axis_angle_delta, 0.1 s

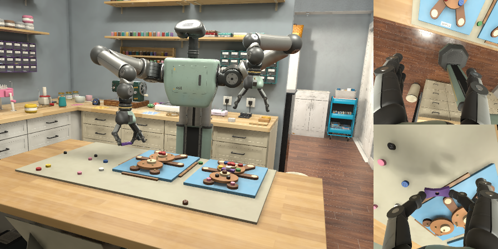R 537 -208 954, 0 0 -100, -77 64 0, 46, tips 0 -29 145, 23 85 142, 0 34 146, -23 85 142. L 373 351 1133, 0 0 -100, 0 -100 0, 126, tips 0 76 145, 23 -74 147, 0 -74 147, -23 -74 147. Base. Camera 1864 349 1324, -96 -20 -19, -21 98 4

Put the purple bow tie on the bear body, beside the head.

right position: 1.6 4.8 0.0; rotation: 0.01 0.00 -1.00 18.2; gripper: 3.1; thumb: 0.0 1.6 -0.4; index: 0.0 -0.3 0.2; middle: 0.0 -2.5 -0.6; ring: 0.0 -0.1 0.0
left position: 0.0 0.0 0.0; rotation: 0.00 -1.00 -0.07 0.1
base: 0.0 0.0 0.0
